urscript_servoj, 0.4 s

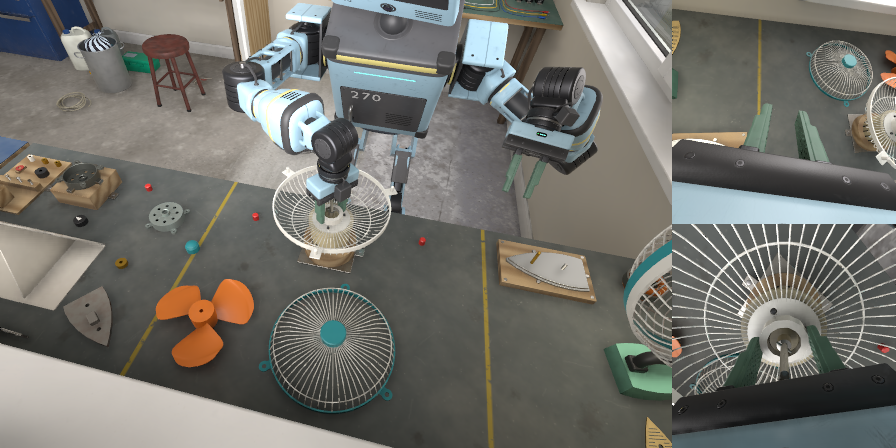R joints 126 15 -89 76 -86 94 -170, 575 -54 139, 0 0 -100, -78 62 0, 55. L joints 92 51 -22 117 -117 100 28, 563 316 296, 69 -15 -71, -21 -98 0, 30. Torso joints 345. Base. Camera 1164 59 797, -64 -11 -76, -21 98 4
servoj([2.2045, 0.2606, -1.5487, 1.3284, -1.4979, 1.6358, -2.9690]) # right
rq_move(128) # right
servoj([1.6118, 0.8825, -0.3796, 2.0414, -2.0495, 1.7512, 0.4964]) # left
rq_move(186) # left
set_torso([0.345])
set_base([0.000, 0.000, 0.0000])

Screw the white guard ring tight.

servoj([2.2067, 0.2616, -1.5524, 1.3297, -1.4941, 1.6316, -2.3569]) # right
rq_move(142) # right
